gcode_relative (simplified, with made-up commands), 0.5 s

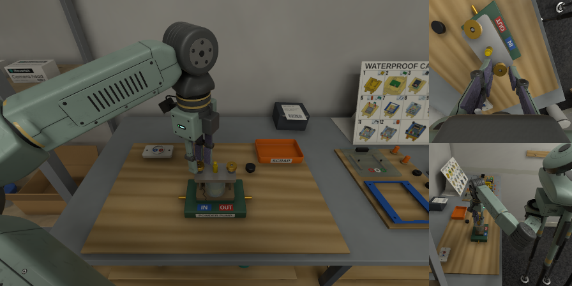R 586 37 1025, 0 0 -100, -85 52 0, 30. Base. Head 0 39. Camera 242 0 1357, 78 0 -63, 0 -100 0

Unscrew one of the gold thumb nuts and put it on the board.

G91 G1 X0.6 Y0.1 Z3.7 A0.2 B0.0 C-63.8 S30.4
